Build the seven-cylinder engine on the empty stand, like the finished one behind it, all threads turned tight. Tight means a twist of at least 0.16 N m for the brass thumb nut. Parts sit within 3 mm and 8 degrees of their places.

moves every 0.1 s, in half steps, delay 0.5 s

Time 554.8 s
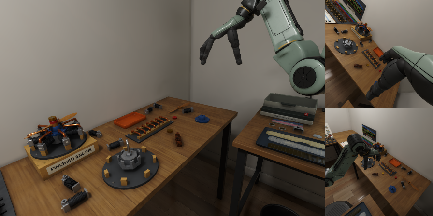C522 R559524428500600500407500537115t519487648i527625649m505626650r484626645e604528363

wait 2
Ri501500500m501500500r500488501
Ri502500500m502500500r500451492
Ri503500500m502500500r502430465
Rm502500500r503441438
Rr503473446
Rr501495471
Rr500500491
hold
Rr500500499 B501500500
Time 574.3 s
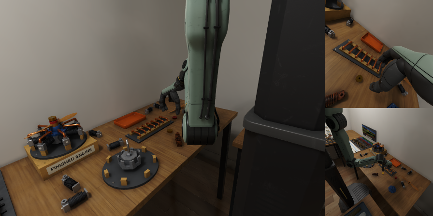C522 R506591463502600501426501567067t520512649i531598650m508598650r486548580e525564365

R436498603510486498500t499500500r500500501
R442498597508486500500t500498500r500500501
R448496588508488500500
R453500576508490498500
R466512556506492500500
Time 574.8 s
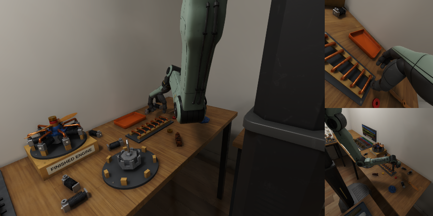C522 R488600493506600507416501555057t520518648i531594650m508594650r486548579e521558392

R479520533504494500500
R491520514
R498514504
R500510500502500502500
hold
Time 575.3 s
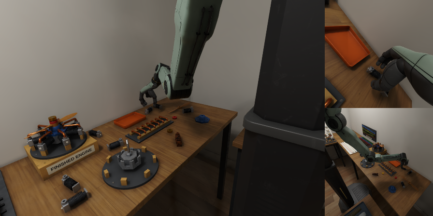C522 R473601519508599514411501545056t520518648i531594650m508594650r487548580e513543417

hold
R500500500
hold
hold
R500506500t500503500i500497500m500497500
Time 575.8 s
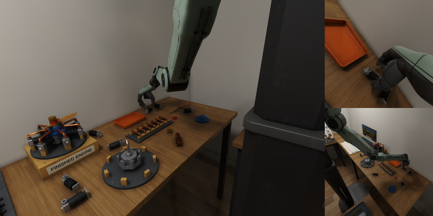C522 R470605523507599515409500542056t520518648i531594650m508594650r487548580e512539422

R500512500t500505500i500495500m500495500
R500518500t500505500i500495500m500495500
R500522500t500504500i500494500m500495500
R500522498t500504500i500494500m500495500
R500520498i500494500m500495500
R500514500t500504500i500494500m500495500
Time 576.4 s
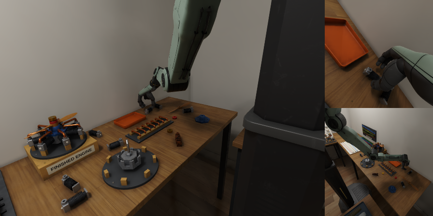C522 R470606523507599516409500542054t520519649i531592650m508592650r487548580e512539422

R500508500t500504500i500494500m500495500
Rt500504500i500494500m500495500
Rt499504500i500494500m500495500
Rt499504500i500494500m500495500
R500500500t500501500i500497500m500495500
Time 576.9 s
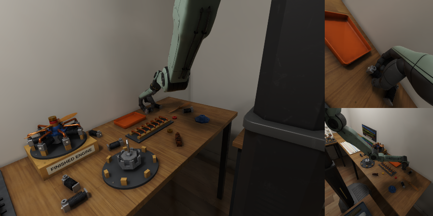C522 R470612523507599516409500542039t520526649i531583650m508584650r487548580e512539423

Rt500499500i500499499m500495500
Rt501506499i499496499m500498499
Rt502517496i499491497m500496497r500500497
Rt502527493i498488497m500492496r500500496
R500498500t503527492i498486495m500490495
